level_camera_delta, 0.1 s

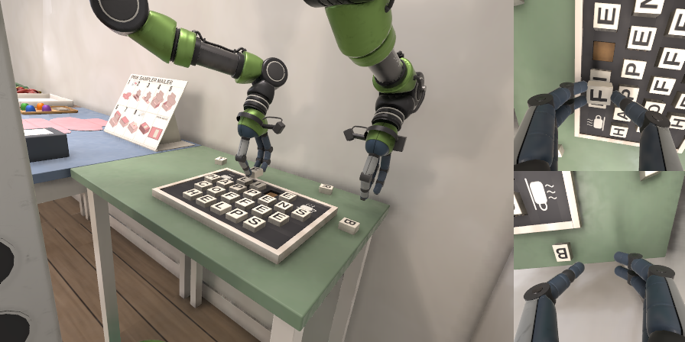R 278 219 579, 0 100 0, 61 0 79, 43, tips 0 -30 145, 12 29 147, -12 29 146. L 14 225 679, 12 99 3, -60 10 -79, 31, tips 0 24 145, 12 -24 146, -12 -24 146. Base. Camera 296, 3 32 95, 100 -9 0

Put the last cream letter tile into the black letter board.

R502500499500500500501t500501500i500500500m500500500 L544511471499501498485t500490497i500509498m500508498 B500500500
